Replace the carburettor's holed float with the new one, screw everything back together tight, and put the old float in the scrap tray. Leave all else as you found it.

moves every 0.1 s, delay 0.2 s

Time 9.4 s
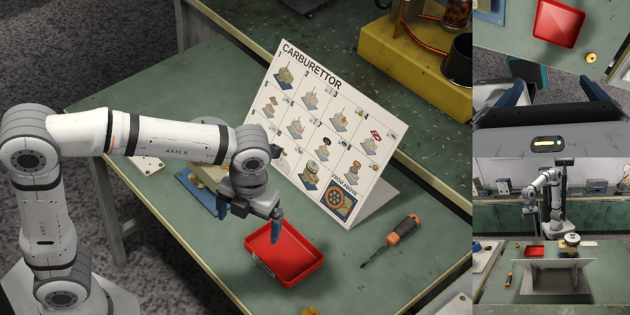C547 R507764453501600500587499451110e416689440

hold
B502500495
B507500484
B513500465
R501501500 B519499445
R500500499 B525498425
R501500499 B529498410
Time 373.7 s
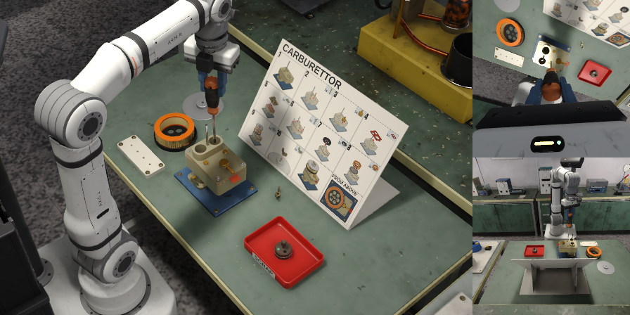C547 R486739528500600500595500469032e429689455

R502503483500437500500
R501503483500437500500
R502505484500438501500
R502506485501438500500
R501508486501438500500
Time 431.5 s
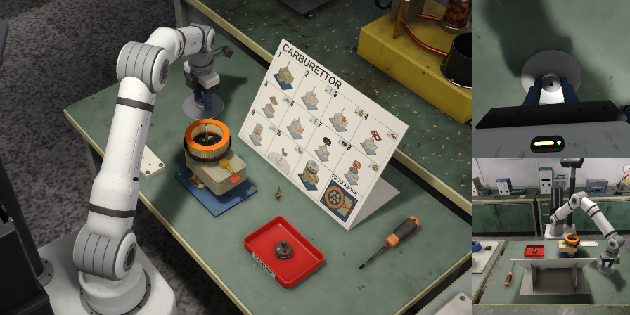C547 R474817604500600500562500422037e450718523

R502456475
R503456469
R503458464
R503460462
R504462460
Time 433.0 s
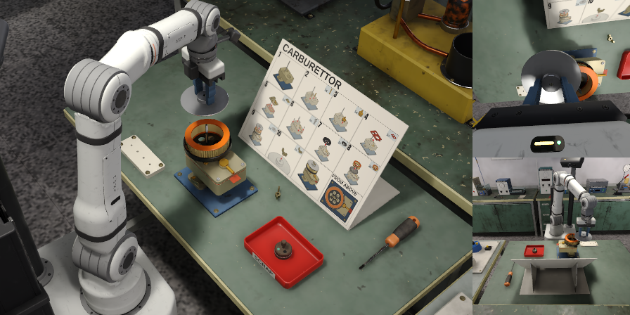C547 R480765552500600501562500422037e438690471

R502512474
R501512488
hold
hold
hold
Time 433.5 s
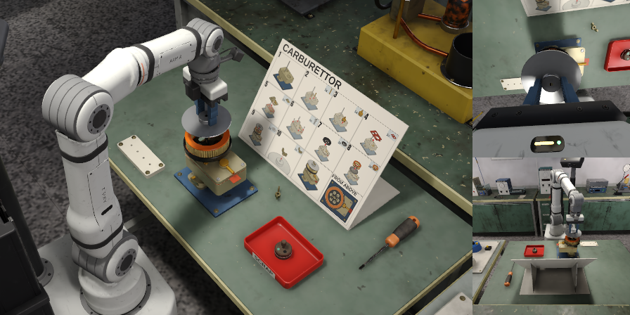C547 R481766535500600500562500422037e432689459

hold
R500503499
R500506499
R500508499
R500508500
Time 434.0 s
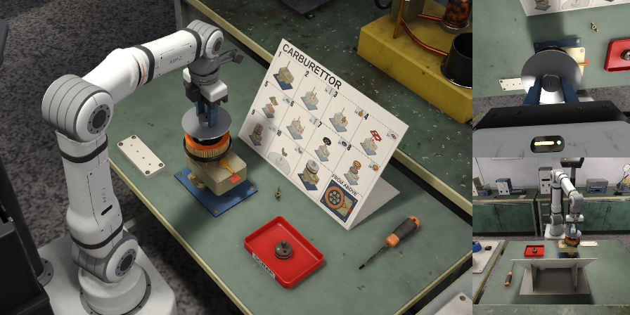C547 R482767535500600500562500422037e432689459

R500505500
R500502500
hold
hold
R500506500
R500513500
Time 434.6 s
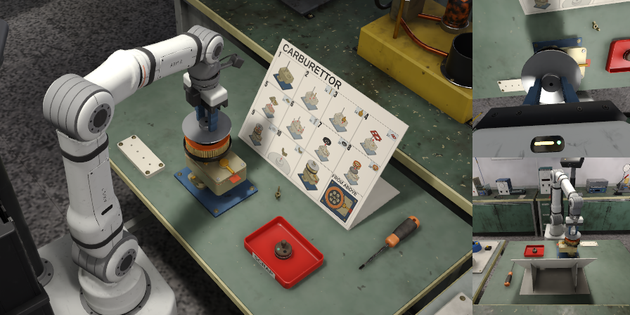C547 R482770535500600500562500422037e432689460

R500517500
R500515500
R500509500
hold
hold
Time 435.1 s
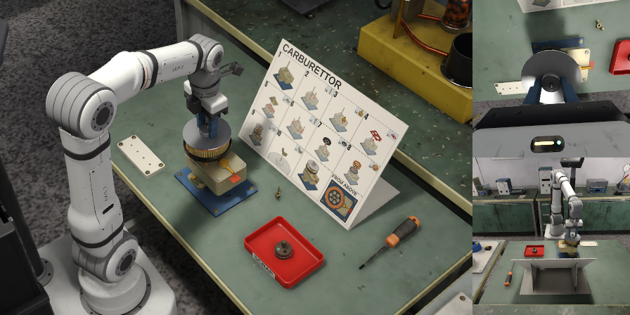C547 R482777535500600500562500422037e433689461

R500500500500500500513
hold
hold
hold
R500499500
R500493500
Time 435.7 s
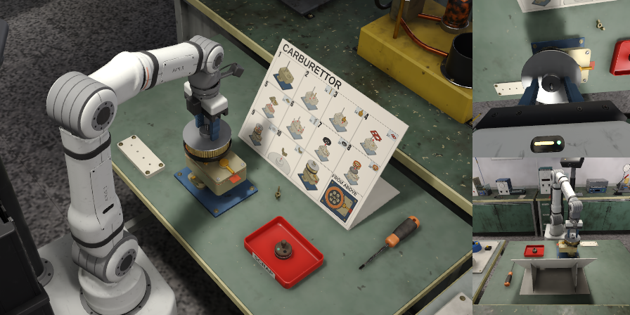C547 R482777535500600500562500422050e433689461

R502484499500501500500
R512474495500508500500
R525470491500515500497
R539485486500519500500
R547505483500520500500
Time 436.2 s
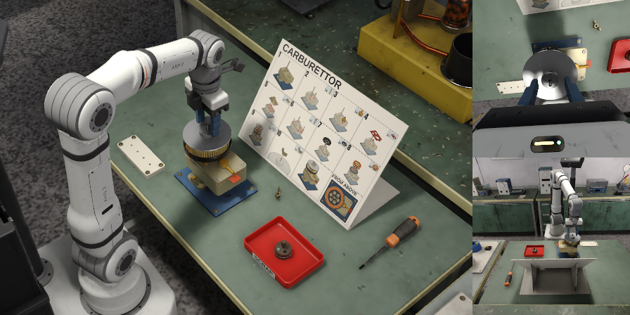C547 R483771534500600500560500420050e433689460

R550523482500520500500
R547531482499520499500
R543538483499520499500
R540542485499520499500
R536546487500520499500
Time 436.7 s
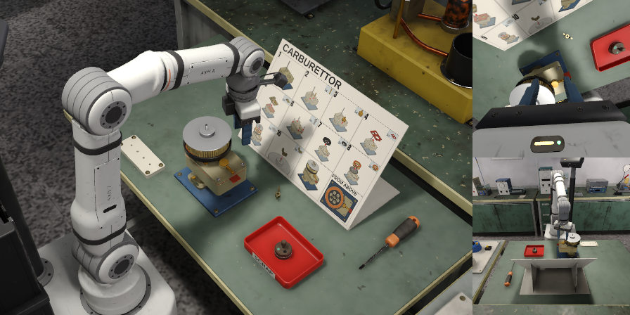C547 R505774527499600500529500404047e440690466

R532549488500519499500
R526552490500519499500
R521553492500519499500
R513546495500515499500
R506536497500510500500
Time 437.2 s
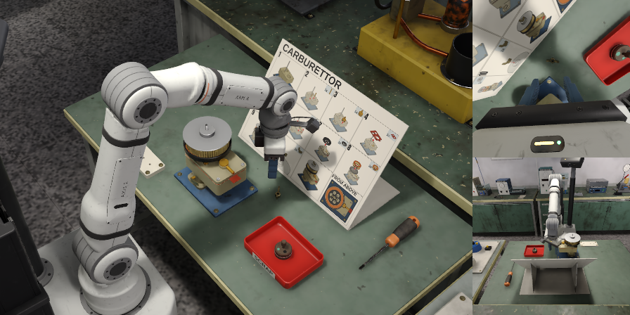C547 R523797521499600500496500400047e456694474

R502520499
hold
R500500500500500499500
hold
hold
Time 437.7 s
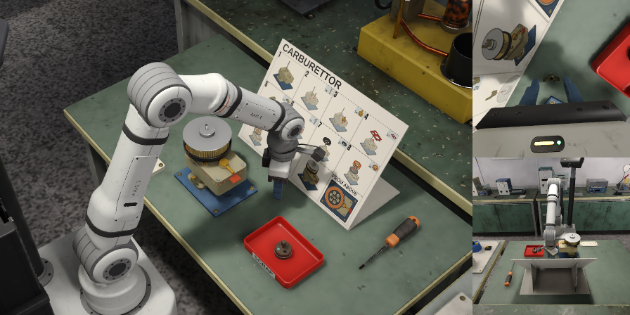C547 R527812519499600500480500402047e464698478

R499506500
R499511500
R499513500
R500511500
hold
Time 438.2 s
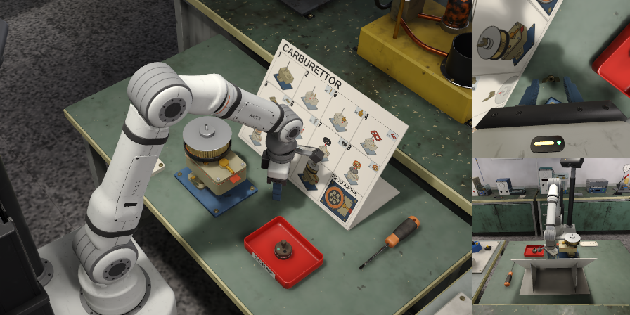C547 R526814519500600500480500402047e465698479

R500503500
hold
R499500500500500500460
R500500500500500500460
R500499500500500500460
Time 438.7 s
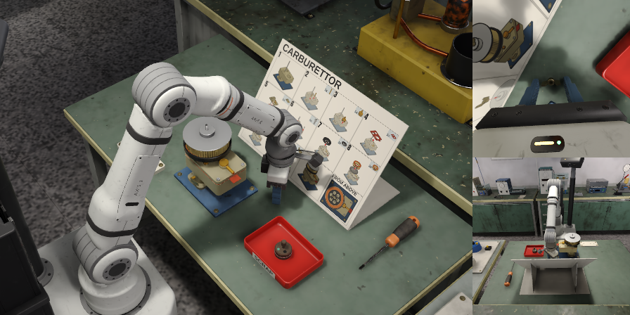C547 R526817519500600500480500402047e467699480

R500499500500500500460
R500500500500500500463
hold
hold
hold
hold
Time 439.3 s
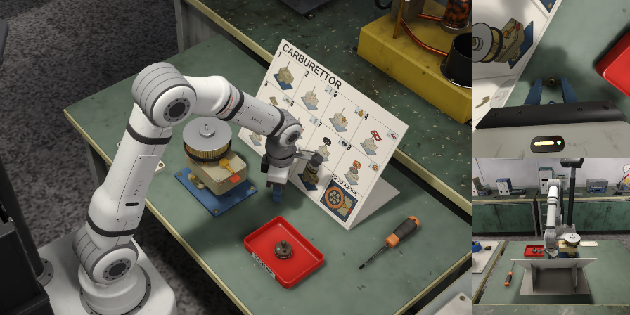C547 R526817520500600500480500402034e467699480

hold
R500493500
R500485500500498500500
R498471501500483500500
R495461502500467500500
R491454504500456500500
R487453505500453501500
R482455507500452501500
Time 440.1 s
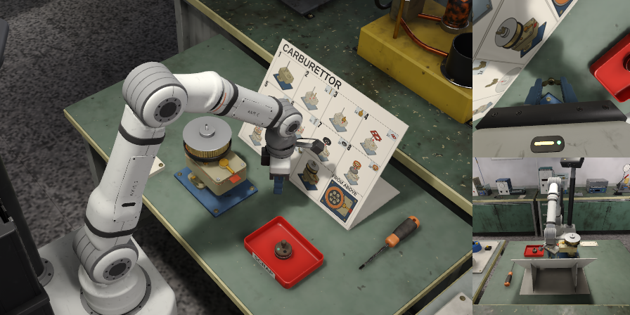C547 R525807520500600500502500400034e461696477

R477457509500452501500
R473459510500452500500
R470462511500452501500
R467465512500452501500
R465467514500452501500
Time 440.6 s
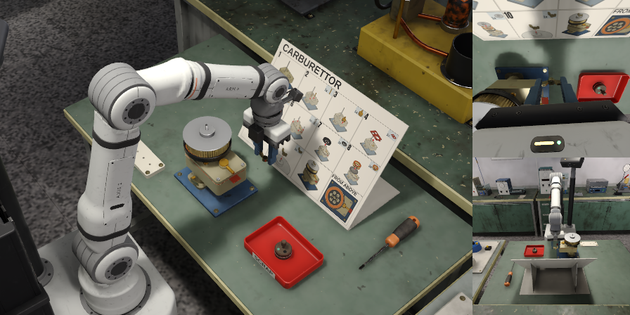C547 R516784523500600500575500433034e448691470

R463470514500452501500
R461474515500452501500
R459479515501452501500
R458485516501454501500
R464495513500463501500
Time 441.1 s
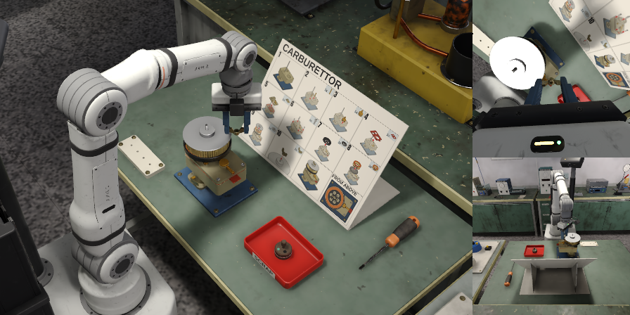C547 R498769530500600499599500511034e436689463

R473504510500474501500
R485506506500487501500
hold
hold
hold
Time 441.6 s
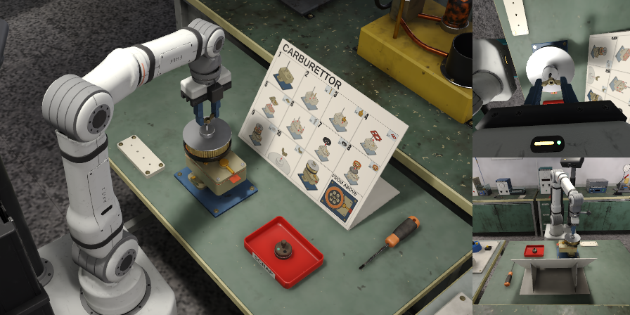C547 R482766535500600500578500562034e432689459

hold
R500503499
R500506499
R500509499
R500509500
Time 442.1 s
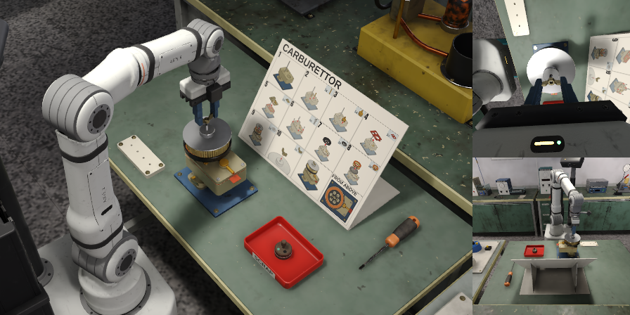C547 R482767535500600500578501562034e432689459

R500510500
R501509500500503499500
R501506500500521499500
R501502500500542499500
R501501501500554499500
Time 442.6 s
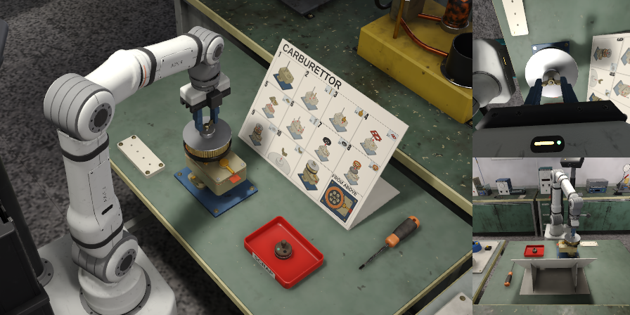C547 R481771535500600499579501561034e433689460

R501501500500557499500
R501501500500557499500
R501501500500558499500
R501501500500557499500
R501501500499554499500
